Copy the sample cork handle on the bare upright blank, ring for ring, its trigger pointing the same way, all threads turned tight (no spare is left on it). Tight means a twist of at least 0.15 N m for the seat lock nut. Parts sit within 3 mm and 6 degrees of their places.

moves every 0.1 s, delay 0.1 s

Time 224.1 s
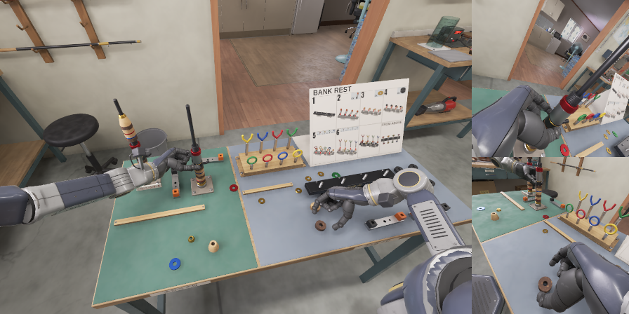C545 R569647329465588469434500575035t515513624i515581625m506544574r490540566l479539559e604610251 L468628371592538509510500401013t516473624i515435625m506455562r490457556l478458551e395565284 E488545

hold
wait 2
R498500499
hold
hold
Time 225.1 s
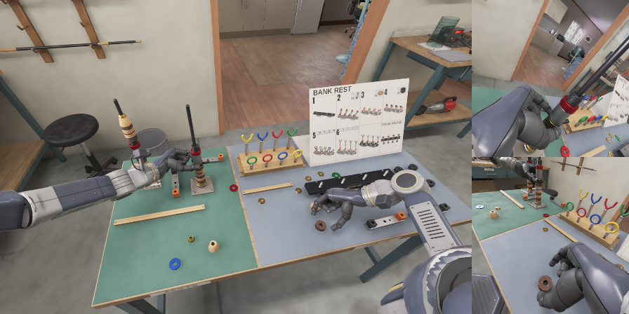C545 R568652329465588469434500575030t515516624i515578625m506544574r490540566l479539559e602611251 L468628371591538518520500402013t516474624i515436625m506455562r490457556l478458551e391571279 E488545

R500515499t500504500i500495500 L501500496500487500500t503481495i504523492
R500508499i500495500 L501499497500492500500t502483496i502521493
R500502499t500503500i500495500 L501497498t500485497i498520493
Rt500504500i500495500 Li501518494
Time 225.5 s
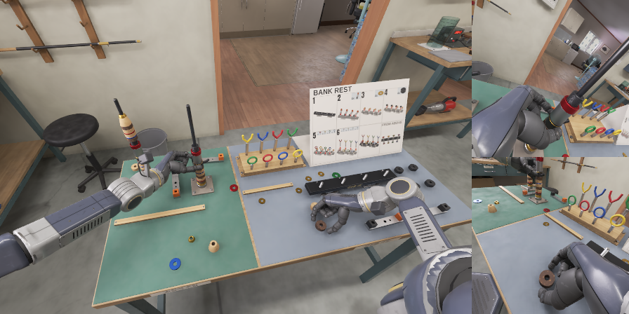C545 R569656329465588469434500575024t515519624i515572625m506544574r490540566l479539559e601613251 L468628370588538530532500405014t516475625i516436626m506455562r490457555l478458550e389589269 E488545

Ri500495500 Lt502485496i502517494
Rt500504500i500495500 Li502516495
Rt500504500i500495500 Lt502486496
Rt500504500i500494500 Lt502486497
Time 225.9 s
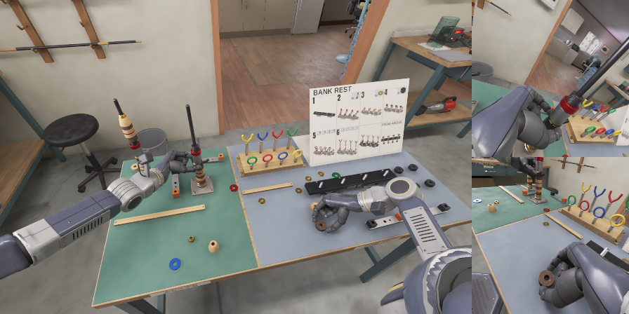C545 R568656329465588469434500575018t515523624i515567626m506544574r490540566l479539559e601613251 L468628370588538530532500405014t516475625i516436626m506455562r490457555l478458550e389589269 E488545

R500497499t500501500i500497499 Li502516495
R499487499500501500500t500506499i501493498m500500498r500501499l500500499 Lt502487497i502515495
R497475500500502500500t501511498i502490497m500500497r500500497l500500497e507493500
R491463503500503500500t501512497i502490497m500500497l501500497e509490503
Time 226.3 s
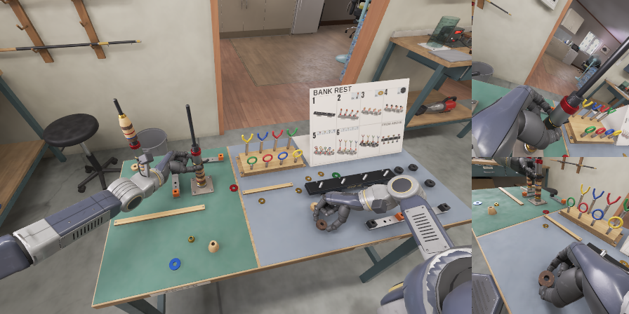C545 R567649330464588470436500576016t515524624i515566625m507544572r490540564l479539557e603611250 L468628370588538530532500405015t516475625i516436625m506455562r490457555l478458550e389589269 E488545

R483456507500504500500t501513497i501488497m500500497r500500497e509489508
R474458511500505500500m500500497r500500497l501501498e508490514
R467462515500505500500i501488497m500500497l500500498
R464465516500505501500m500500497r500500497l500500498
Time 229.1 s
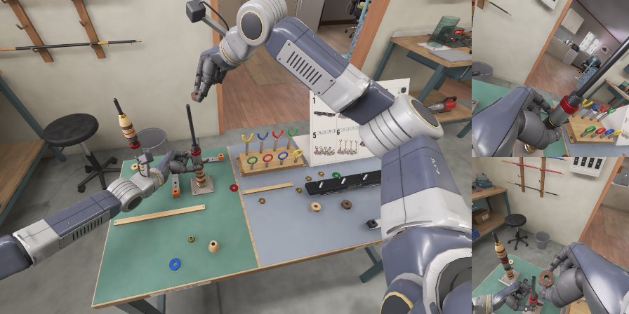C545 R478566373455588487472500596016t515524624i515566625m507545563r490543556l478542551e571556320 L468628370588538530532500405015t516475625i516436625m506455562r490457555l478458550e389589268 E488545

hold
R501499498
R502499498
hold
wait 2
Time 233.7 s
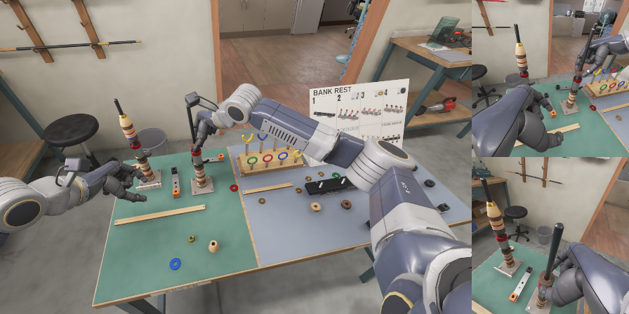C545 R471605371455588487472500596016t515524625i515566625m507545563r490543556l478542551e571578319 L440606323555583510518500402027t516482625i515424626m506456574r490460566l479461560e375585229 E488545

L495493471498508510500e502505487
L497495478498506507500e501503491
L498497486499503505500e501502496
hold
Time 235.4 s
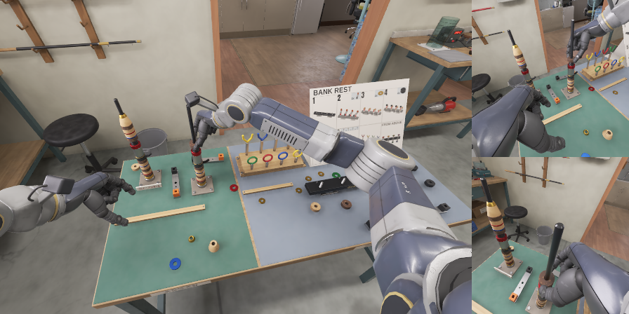C545 R471605371455588487472500596016t515524625i515566625m507545563r490543556l478542551e571578319 L438604315547588505511500401055t515500625i514403626m506456574r490460566l479461560e376587224 E488545

hold
Lt500505499
hold
hold
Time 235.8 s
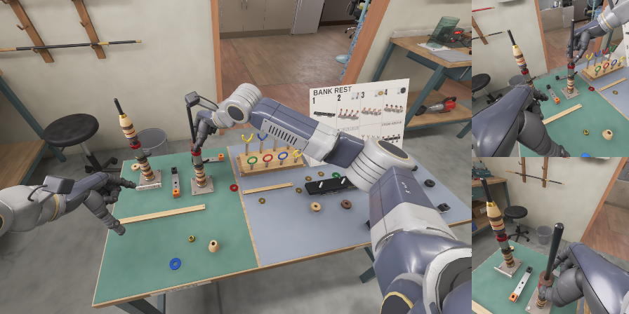C545 R471605371455588487472500596016t515524625i515566625m507545563r490543556l478542551e571578319 L438604315547588505511500401072t515513623i515395624m506456574r490460566l479461560e376587224 E488545

R502501499t500510498i502490498 L505508497500504500500t500493502i500502501
R505500500t500504499i501496499 L509517494500509500500t500488501i500511501
R514498503t500499500i500501500 L513524492500513500500t500489501i500512501
R527497506500502500500t499498500i499502500e517499494 L515530491500516500500t500489499i500512498
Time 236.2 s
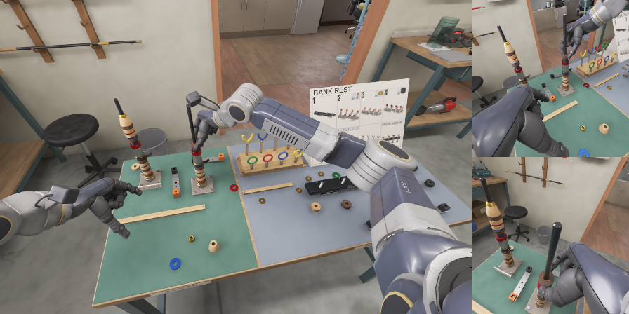C545 R475605372455588487472500596016t515524624i515566625m507545563r490543556l478542551e573578318 L443613312547588498496500400054t515501624i515407625m506456574r490460566l479461560e378591223 E488545

R541496506500507500500t499496500i499504500e527500489 L517533490500517500500t500491495i500512489
R550497504500512500500t500490500i500512500m500499505r500498503l500498504e533504484 L518533489500517500500t500488488i501514483
R553502500500515500500t500489500i500514500m500499506r500499503l500499503e535507480 L517533489500517500500t501489483i501511485
R553508496500515500500m499500507r500498506l501498506e533509477 L517533490500517500500t501491487i500504493
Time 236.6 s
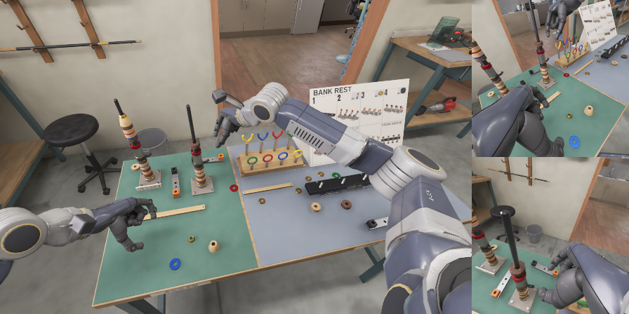C545 R496605374453588496491500600032t515514625i515579626m507544568r490542559l478540554e586579311 L449628308545588486470500405031t516486611i516423608m506456574r490460566l479461560e381597222 E488545

R552511495500515500500t500496500i500505500m499500506r500499503e533511473 L517534489500517500500i500503498
R552513494499515500500m500500505l500500503e529512472 L516534489500517500500t500497498i500503500
R552513493499515500500r500500502l500500502e525513471 L516535490500516501500t500498499i500501499
R551512493500515499500m500500502e524512469 L515535490501513501500t500496499i500503499m500500499r500500499l500500499
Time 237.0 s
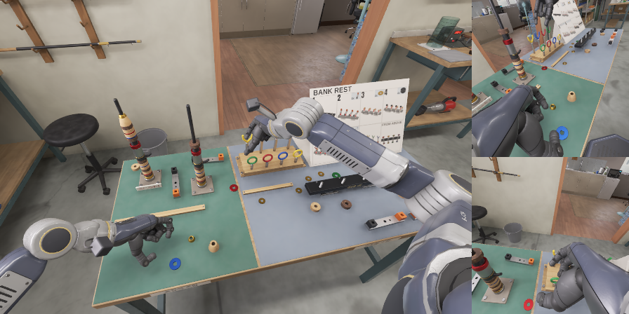C545 R516610372453588505511500599036t515512625i515581626m506544573r490541562l478540557e600585298 L455641303541588476450499414026t516482607i516425608m506456574r490460566l479461560e384602225 E488545

R551512493500515499500r500500502l501499502e521511469 L511530492501507500500t500498500i500501500m500500501r499500500l500499500
R551512493500516500500r500500502e518511468 L506523495500502500500i500503500m499500500r500500499
R551512493500516500500r500500502e516511467 L503512497i500499500m500500501r500500501l500500501
R551512493500515499500r500500502e513511468 L501503499i500499500
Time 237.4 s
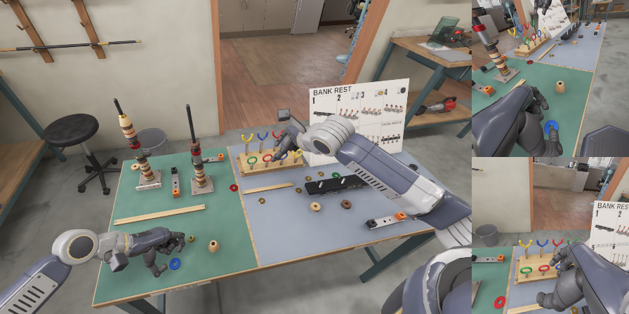C545 R538616369456588517534500594036t515512625i515581626m506544574r490541564l479539559e608590283 L459652301539588473444500417023t516480607i517427607m506456574r490460566l479461560e387606225 E488545

R551513493499515499500e510511469
R551512494499515500500r500499501e508509470
R551512494500515500500e506508470
R550512493500515500500e504508472
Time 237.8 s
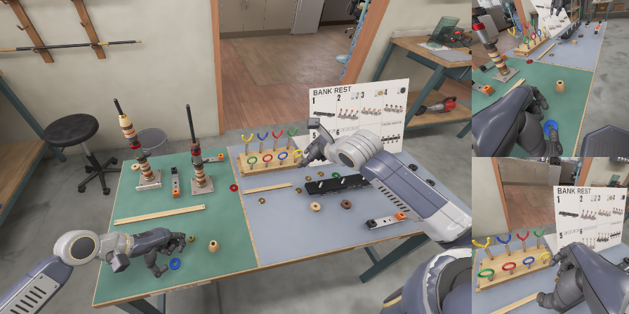C545 R564622367461588527557500582036t515512625i515581626m506544574r490540566l479539559e612595269 L459652301539588474444500417024t516480607i517426607m506456574r490460566l479461560e387606225 E488545

R550512493500515499500e503508474
R551513494500516499500e501507477
R550512494500516500500e500507479
R550512493500515500500e499506481
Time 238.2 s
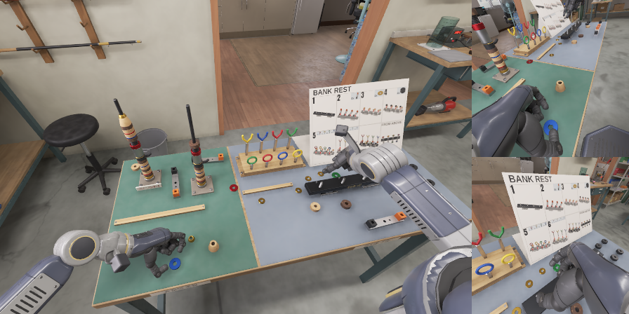C545 R584627365468588534573500568036t515512625i515581626m506544574r490540566l479539559e612598258 L459652301539588474444500417024t516480607i517426607m506456574r490460566l479461560e387606226 E488545

R550512493500515500500e498505484
R550512494500516499500e498505488
R550512494500516499500e498505491
R550512494500515500500e498504493
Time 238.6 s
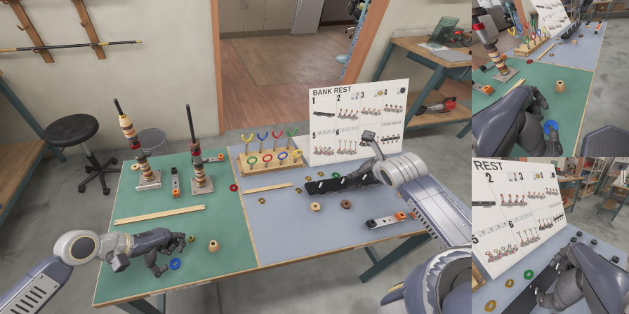C545 R606633362477588541587500549036t515512625i515581626m506544574r490540566l479539559e611600252 L459652301539588474444500417024t516480607i517426607m506456574r490460566l479461560e386606226 E488545

R550511494500515500500e498503495
R550511494500516500500e498502499
R550512493500516499500e499501501
R550512494500515499500e500500504
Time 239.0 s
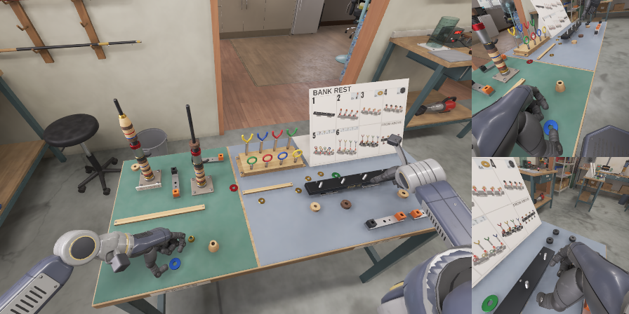C545 R629639360487588545596500528036t515512625i515581626m506544574r490540566l479539559e611601250 L459652301539588474444500417024t516480607i517426607m506456574r490460566l479461560e386606226 E488545

R549513494500514499500e500500506
R546514495500512500500e500499508
R534515496500508500500e500500506
R521514497e499501503
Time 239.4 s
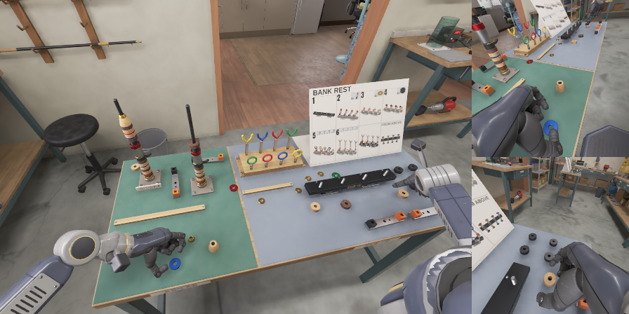C545 R648645358494589546599501511036t515512625i515581626m506544574r490540566l479539559e611601253 L459652301539588474444500417024t516480607i517426607m506456574r490460566l479461560e386606226 E488545

R509508498
R501502498
hold
hold
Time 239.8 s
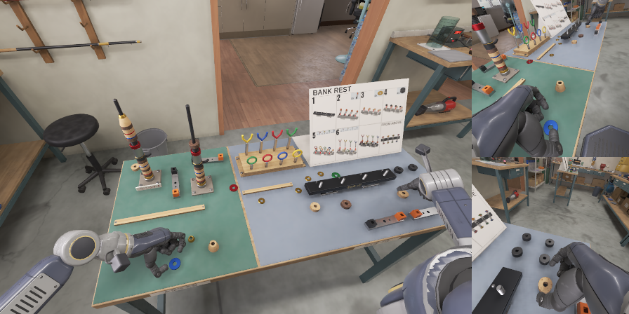C545 R651648357495589546599500511036t515512625i515581626m506544574r490540566l479539559e610602253 L459652301539588474444500417024t516480607i517426607m506456574r490460566l479461560e386606226 E488545

hold
hold
R499499500 L499500499
R499498500 L498500499
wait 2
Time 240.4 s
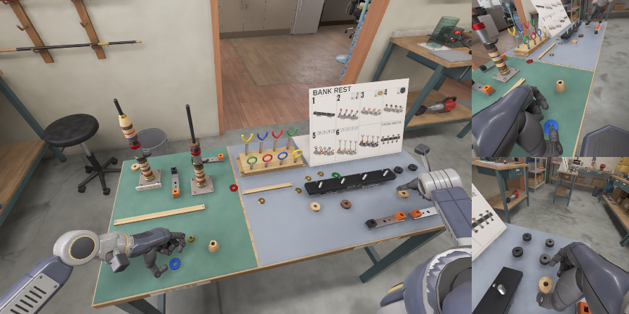C545 R650648358495589546599500511036t515512625i515581626m506544574r490540566l479539559e610601253 L458652301539588473444500417024t516480607i517426607m506456574r490460566l479461560e386606225 E488545

hold
R499510499t500505500i500495500 L499507499
R499519500 L499515499
R499520500i500495500 L500518499
R500515499t500504500i500494500 L500516499
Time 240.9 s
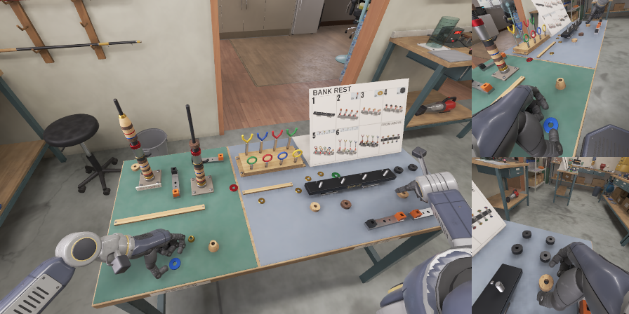C545 R650653358495589546599500511030t515516625i515577626m506544574r490540566l479539559e609604254 L458656301539588473444500417024t516480607i517426607m506456574r490460566l479461560e388608225 E488545

R499508499t500504500i500494500 L499511499
Rt500504500i500494500 L499506498
Rt500505500i500494500
Rt500505500i500494500 L500501499
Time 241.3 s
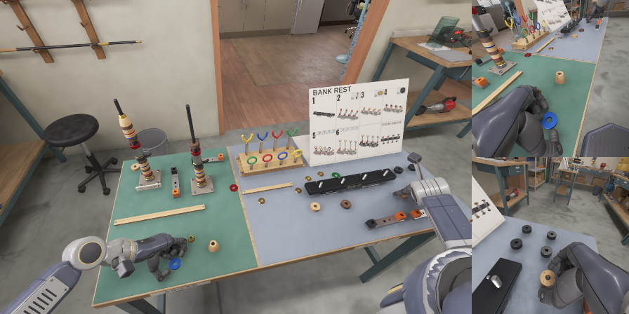C545 R650656358495589546599500511022t515520625i515570626m506544574r490540566l479539559e608605254 L458661301539588473444500417024t516480607i517426607m506456574r490460566l479461560e389609224 E488545

Rt500505500i500494500 L500500500
Rt499505500i500494500
Rt500502499i500497499
R500497499t500506498i501493498m500500499r500500499
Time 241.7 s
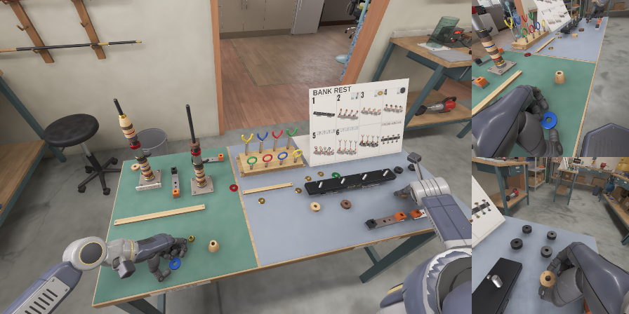C545 R650656358495589546599500511017t515523625i515566626m506544574r490540566l479539559e608605254 L458661301539588473444500417024t516480607i517426607m506456574r490460566l479461560e389609225 E488545

R499487499501498500500t501511498i502489497m500500497r500500497l500500498e505494497
R496474499501496500500t501511498l501500497e509489494
R487463500500492500500t500507499i500494499m500500497r500500497e510487492
R476458501500489500500t500505499i500495499m500500497r500500497l501501497e509486491
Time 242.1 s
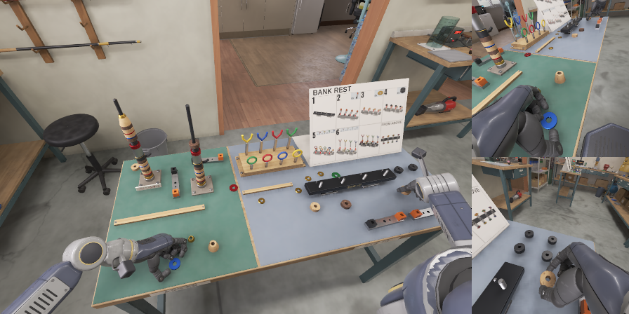C545 R646644358491588546598500519016t515524624i515566626m506544571r490540563l479539556e611601252 L458660301539588473444500417024t516480607i517426607m506456574r490460566l479461560e389609225 E488545

R465463502500487500500t500506499m500500497r500500497e507488491
R457471503500486500500t501507499i501493498m500500497e505492494 L499500499
R453475504500486500500t501508498i501492497m500500497r500501498l500501498e504494497
R452475504500486500500t501510498i501491497m500500497r500501498e504493500
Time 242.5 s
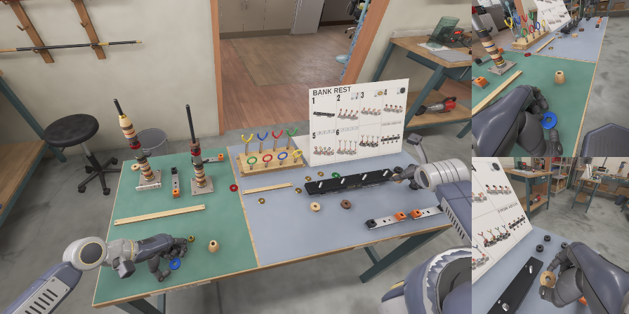C545 R630633360483588544593500536016t515523624i515565625m506544567r490540560l479540554e613597249 L458661301539588473444500417024t516480607i517426607m506456574r490460566l479461560e389609225 E488545

R452475504500486500500t501511497i501490497m500500497r500501497l500500498e505492503
R452476504500486500500t501512497i502489497m500500497l500501498e505492506
R452477504500486501500m500501498e504491509
R453476504500486501500t501510498i502490498m500501498r499501499e504489512
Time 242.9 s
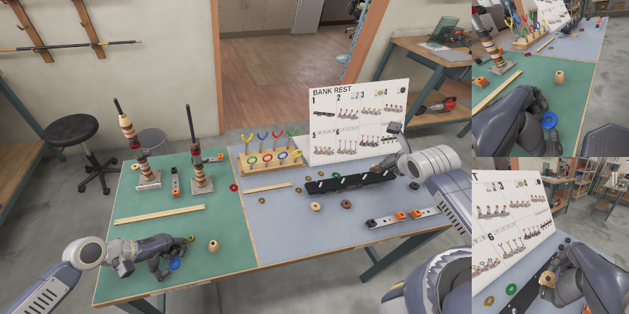C545 R606621362473588538582500557016t516524624i516565625m506545563r491541557l479541552e615594251 L458661301539588473444500417024t516480607i517426607m506456574r490460566l479461560e389609225 E488545

R453476504500486500500t501509499i501491498r499501499l500501499e504489516
R452476504500486500500t500505500i500494499m500500501r499502499e504489518
R452476504500486501500t500506499i500493498r500501500l500500501e503488520
R453475504500486501500t500506499i500494499m500499502r500500501e502486523
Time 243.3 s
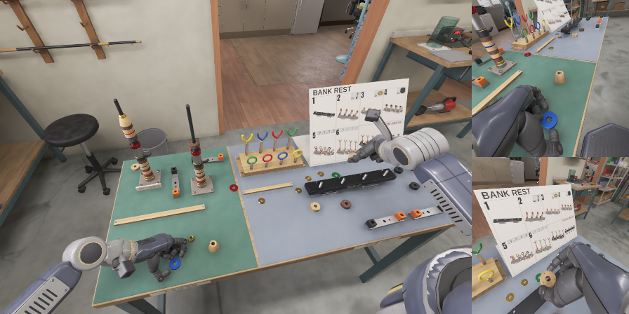C545 R588612364467588533570500571017t515523625i515566625m506545564r490542556l478542551e617589258 L458661301539588473444500417024t516480607i517426607m506456574r490460566l479461560e389609224 E488545

R452476504500486500500t500507498i501493498e501486526
R452476504500486500500t500506499i501494499m500500502r500500501l501499501e499486528
R452476504500487500500r500500501e498485529
R452476504500487500500t501507499i501493499e495484532
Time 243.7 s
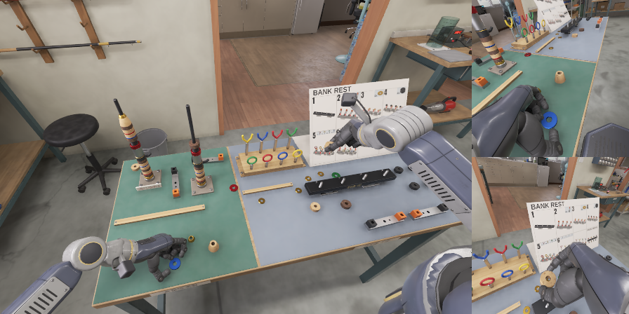C545 R566602366461589525554500584017t515524624i515566626m506544565r490542558l479541553e617582270 L458661301539588473444500417024t516480607i517426607m506456574r490460566l479461560e389609224 E488545

R452476504500486501500t501506499i501494498e493484532
R453476504500486501500t501507499i501493498e490484532
R453476504500486500500t500508499i501492498m500500499r500500499e487485533
R452476504500486500500t500507499i501493499r500501499l500501499e485482534
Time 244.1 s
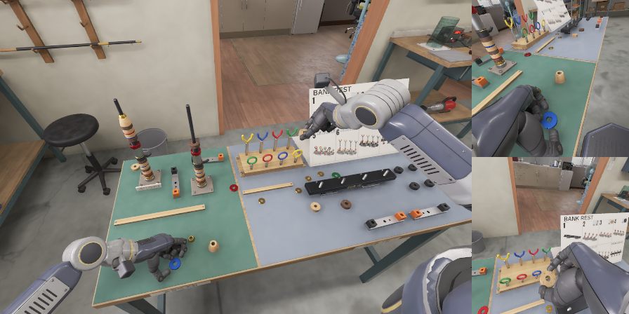C545 R545592368457589516535500594016t516524625i515566625m506544566r490542558l479541553e613575285 L458661301539588473444500417024t516480607i517426607m506456574r490460566l479461560e389609224 E488545

R452476504501487501500t500505499i500495499e482483533
R452476504501487501500i500494499m500500501r500500501l500500501e479484532
R452476504500486500500e476483532
R452476504500486500500e472483532
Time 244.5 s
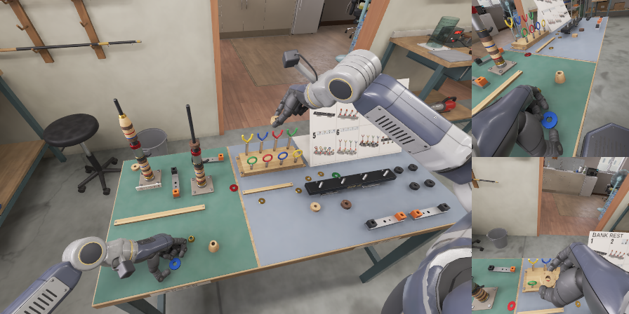C545 R521580371454589505512500599017t515523624i515566626m507544566r490542559l478541553e604567299 L458661301539588473444500417024t516480607i517426607m506456574r490460566l479461560e389609224 E488545

R452476504500487500500m500500501e470484530
R452476503501487500500e469484527
R453477503501487501500e468485525
R454479503500489501500e466486522 Le501500501
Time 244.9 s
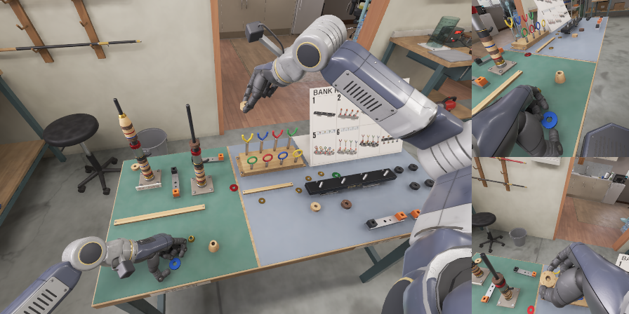C545 R503571372454589497495500600017t515523624i515566626m507544566r490542559l478541554e591559311 L458661301539588473444500417024t516480607i517426607m506456574r490460566l479461560e389609224 E488545

R462485501500494500500e470487517
R473491499t500506499i501494498
R487496498501500501500t500505499
R497498499
